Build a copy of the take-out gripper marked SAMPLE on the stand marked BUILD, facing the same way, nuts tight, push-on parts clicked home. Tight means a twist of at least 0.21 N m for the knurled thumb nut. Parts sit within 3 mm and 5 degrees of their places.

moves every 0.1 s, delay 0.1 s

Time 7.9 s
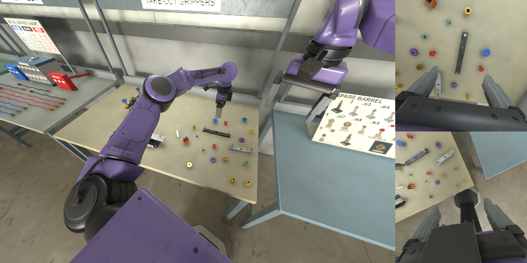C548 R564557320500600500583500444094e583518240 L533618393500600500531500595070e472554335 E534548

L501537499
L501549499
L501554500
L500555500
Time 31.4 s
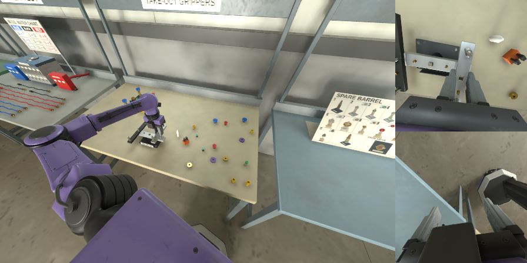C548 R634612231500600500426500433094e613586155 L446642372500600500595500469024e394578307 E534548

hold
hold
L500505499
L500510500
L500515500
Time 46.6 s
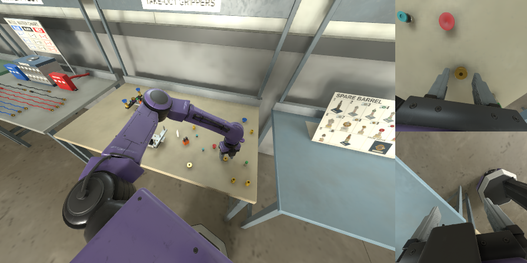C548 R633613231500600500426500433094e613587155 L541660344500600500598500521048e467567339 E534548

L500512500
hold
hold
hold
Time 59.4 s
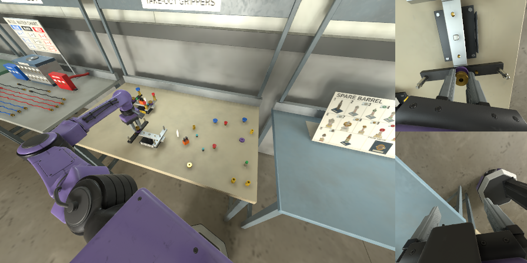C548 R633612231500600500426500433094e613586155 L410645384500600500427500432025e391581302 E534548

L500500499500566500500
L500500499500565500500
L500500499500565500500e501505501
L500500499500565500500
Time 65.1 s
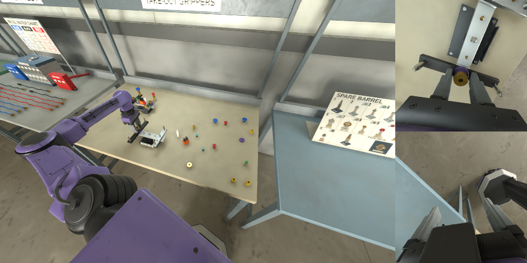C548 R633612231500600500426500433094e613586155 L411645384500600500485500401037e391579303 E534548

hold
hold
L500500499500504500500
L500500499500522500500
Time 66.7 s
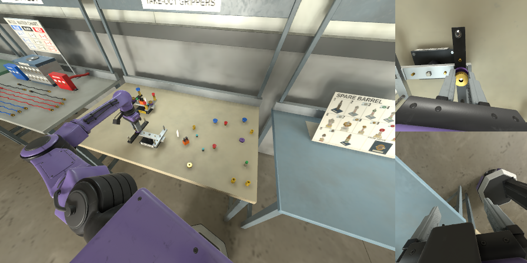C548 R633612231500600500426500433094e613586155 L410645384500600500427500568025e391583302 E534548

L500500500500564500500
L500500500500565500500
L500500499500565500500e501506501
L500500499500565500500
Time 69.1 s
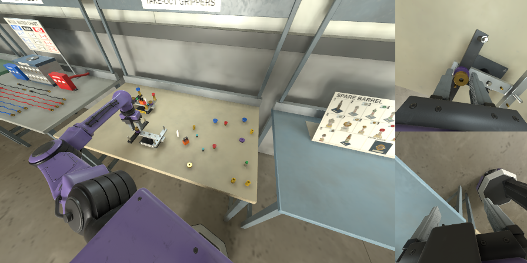C548 R633612231500600500426500433094e613586155 L410645384500600500600500508037e392588302 E534548

L500499500500436500500
L501499500500435500500
L500500500500435500500
L500500500500435500500
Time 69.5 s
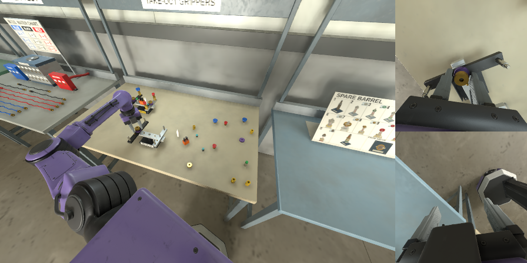C548 R633612231500600500426500433094e613586155 L411645384500600500566500575037e391586302 E534548

L500500500500435500500e500498501
L500499500500435500500
L500500500500435500500
L500500500500435500500
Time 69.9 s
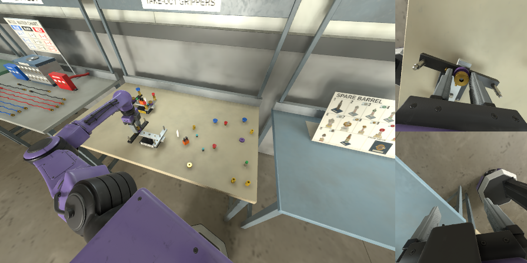C548 R633612231500600500426500433094e613586155 L410645384500600500493500600037e391585302 E534548

L500500500500435500500
L500499500500435500500
L500500500500435500500
L500500500500436500500
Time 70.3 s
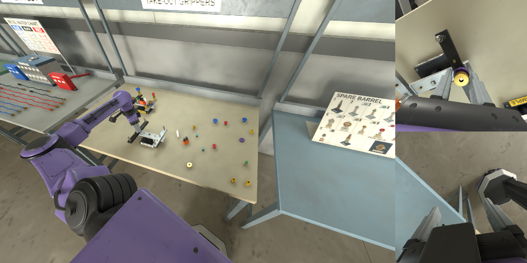C548 R633612231500600500426500433094e613586155 L410645384500600500424500565037e391583302 E534548

L500500500500436500500
L500500500500435500500
L500500500500435500500e500499500
L500500500500435500500
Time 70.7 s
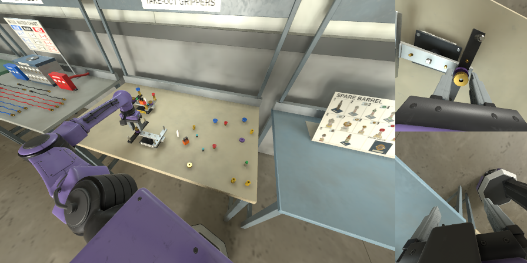C548 R633612231500600500426500433094e613586155 L410645384500600500400500493037e391581303 E534548

L500500500500435500500
L500500500500435500500
L500500500500435500500
L500500500500435500500
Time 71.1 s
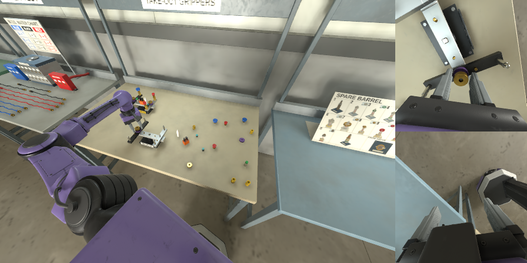C548 R633612231500600500426500433094e613586155 L410645384500600500434500425037e391580303 E534548

L500500500500439500500
L500500499500457500500
L500500500500478500500
hold
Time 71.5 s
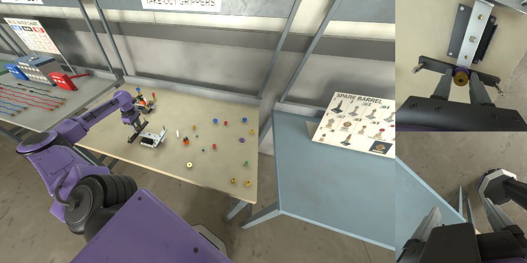C548 R633612231500600500426500433094e613586155 L410645384500600500485500401037e391580303 E534548

L500499500500499500463
hold
hold
L500500500
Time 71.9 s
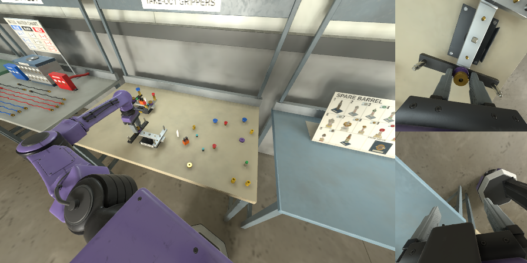C548 R633612231500600500426500433094e613586155 L410645384500600500486500401025e391580303 E534548

hold
hold
L500500499500503500500
L500500499500522500500
L500500499500543500500
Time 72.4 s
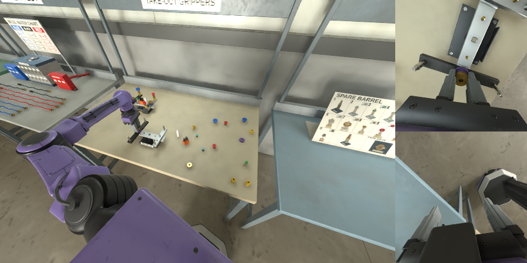C548 R633612231500600500426500433094e613586155 L410645384500600500480500402025e391580303 E534548

L500500499500558500500
L500500500500563500500e500505498
L500500500500565500500
L500500500500565500500
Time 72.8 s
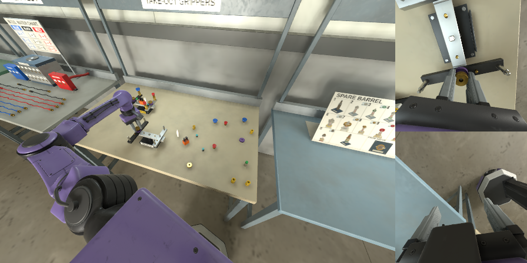C548 R633612231500600500426500433094e613586155 L410645384500600500420500440025e391581303 E534548

L500500500500565500500
L500500500500565500500
L500500500500565500500
L500500500499565500500
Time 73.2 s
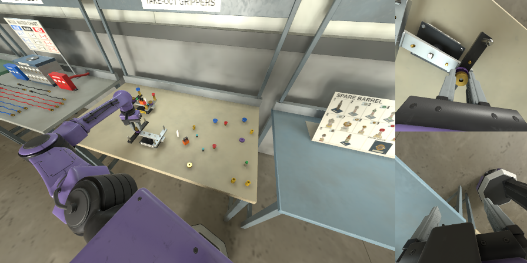C548 R633612231500600500426500433094e613586155 L410645384500600500401500515025e391582302 E534548

L500500500499565500500e501505500
L500500499499565500500
L500500499500565500500
L500501499500565500500
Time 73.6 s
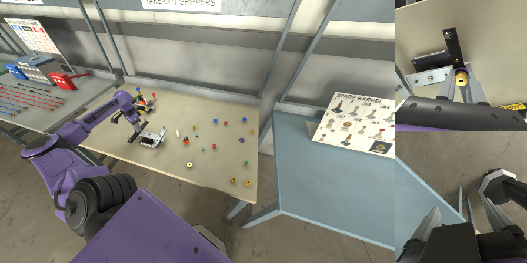C548 R633612231500600500426500433094e613586155 L410645384500600500440500580025e391583302 E534548

L500501499499565500500
L500501499499565500500
L500501499499565500500e501506499
L500501499499565500500
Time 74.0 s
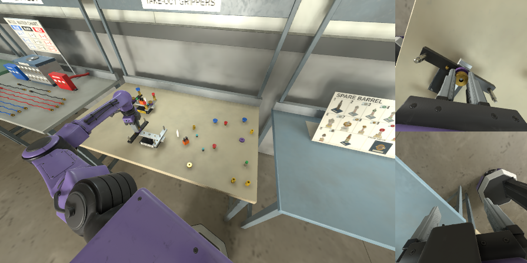C548 R633612231500600500426500433094e613586155 L410645384500600500515500599025e391585302 E534548

L500501499499565500500
L500501499500565500500
L500501499500565500500
L500501499499565500500e502508500
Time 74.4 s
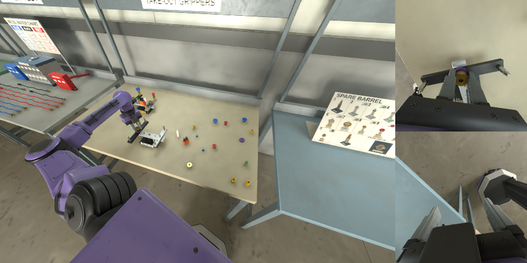C548 R633612231500600500426500433094e613586155 L410645384500600500580500560025e391586302 E534548

L500501499499564500500
L500501499500561500500
L500501499500543500500
hold
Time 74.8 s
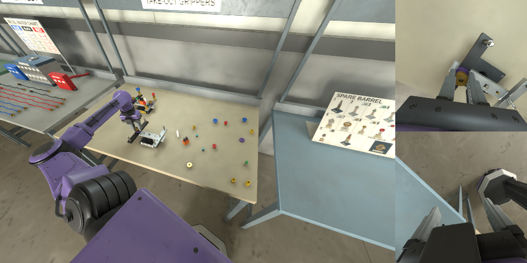C548 R633612231500600500426500433094e613586155 L410645384500600500600500493025e392589302 E534548

L500500499500507500500
hold
hold
L500500499500500500512
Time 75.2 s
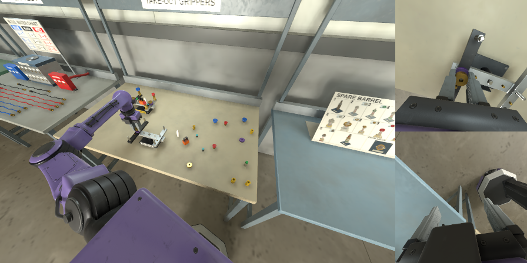C548 R633612231500600500426500433094e613586155 L410645384500600500599500486025e392589302 E534548

hold
hold
L500500500
L500500500500496500500
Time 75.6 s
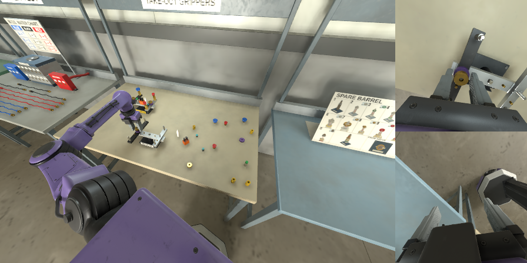C548 R633612231500600500426500433094e613586155 L410645384500600500599500486037e392589302 E534548

L500500500500478500500
L500500500500457500500
L500500500500442500500
L500500500500436500500e500496503
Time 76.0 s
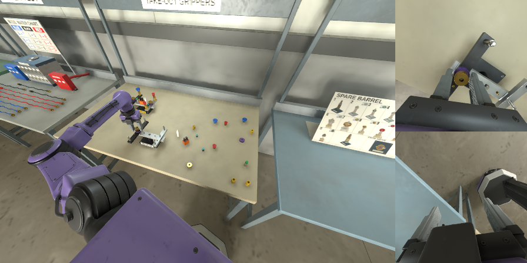C548 R633612231500600500426500433094e613586155 L410645384500600500596500527037e392587302 E534548

L500500500500435500500
L500500500500435500500
L500500500500435501500
L501499500500435500500
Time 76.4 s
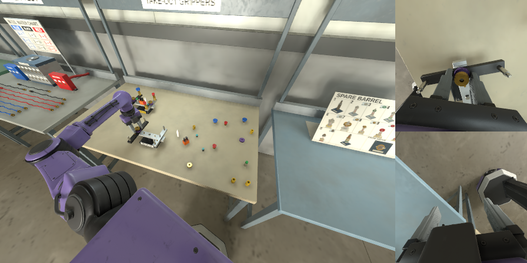C548 R633612231500600500426500433094e613586155 L410646384500600500549500587037e391586302 E534548

L500500500500435500500
L500499500500435500500
L500500500500435500500e500498501
L500500500500435500500
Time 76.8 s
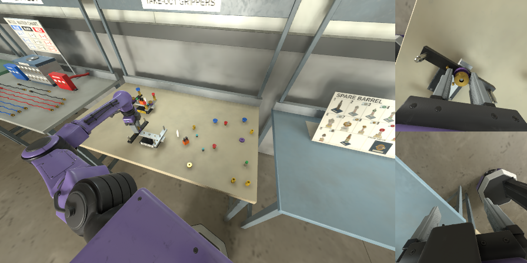C548 R633612231500600500426500433094e613586155 L410645384500600500473500596037e391584302 E534548

L500500500500435500500
L500500500500435500500
L500500500500435500500
L500500500500435500500
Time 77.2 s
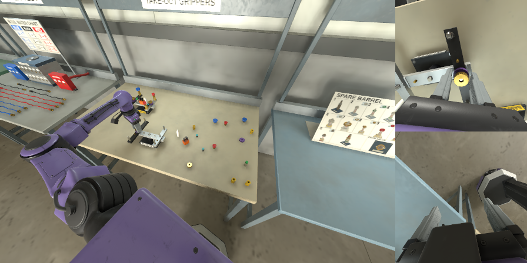C548 R633612231500600500426500433094e613586155 L410645384500600500413500549037e391582302 E534548

L500500500500435500500
L500500500500436500500
L500500500500436500500
L500499500500435500500
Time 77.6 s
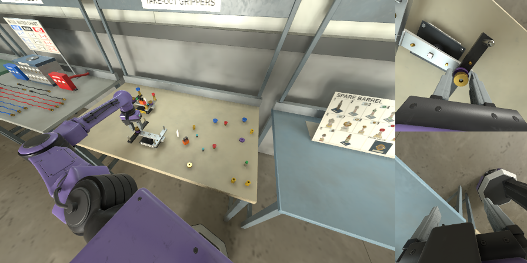C548 R633612231500600500426500433094e613586155 L410645384500600500404500474037e391581303 E534548

L500500500500435500500
L500500500501435500500
L500500500501435500500
L500500500500439500500
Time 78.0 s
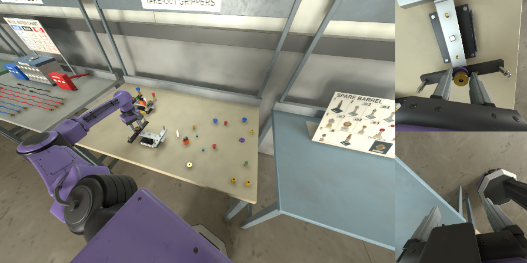C548 R633612231500600500426500433094e613586155 L410645384500600500451500413037e391580303 E534548

L500500500500457500500
L500500500500478500500e500502499
hold
L500499500500499500463
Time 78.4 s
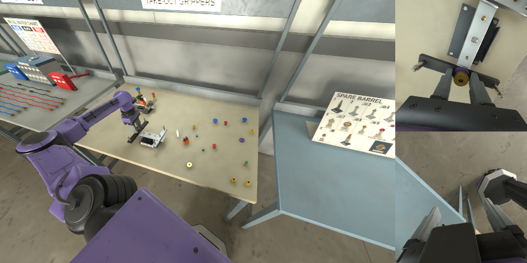C548 R633612231500600500426500433094e613586155 L410645384500600500487500401037e391580303 E534548

L500500499500500500500
hold
hold
L500500499500504500500
L500500499500522500500
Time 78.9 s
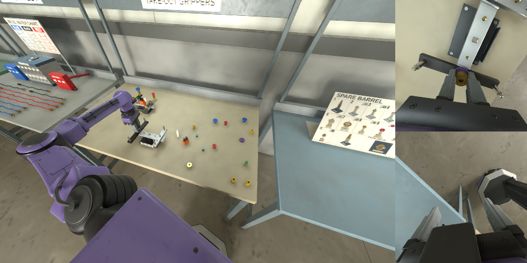C548 R633612231500600500426500433094e613586155 L410645384500600500486500401025e391580303 E534548

L500500499500543500500
L500500499500558500500
L500500499500564500500
L500500499500565500500
